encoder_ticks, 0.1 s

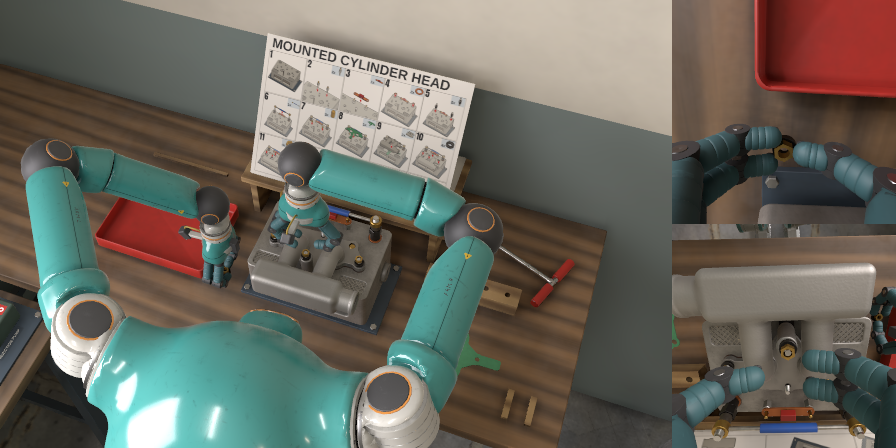R joints 98 34 -63 104 93 -100 4, 388 6 233, 1 0 -100, 6 100 0, 27, tips 0 -23 129, 12 21 131, -12 21 131. L joints 97 60 -108 112 -95 56 66, 408 199 27, 0 0 -100, 100 -9 0, 9, tips 0 15 130, 12 -10 131, -12 -12 131. Torso joints 471. Base. Camera -434 -298 1531, 55 17 -82, 26 -96 -2
3158,2440,1336,3236,3109,916,2092,27,0,-23,129,12,21,131,-12,21,131,3149,2733,814,3318,965,2680,2801,9,0,15,130,12,-10,131,-12,-12,131,471,0,0,2048

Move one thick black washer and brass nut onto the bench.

3162,2428,1339,3233,3111,917,2115,27,0,-23,129,12,21,131,-12,21,131,3149,2735,814,3323,957,2679,2808,0,0,9,126,12,-6,129,-12,-6,128,471,0,0,2048
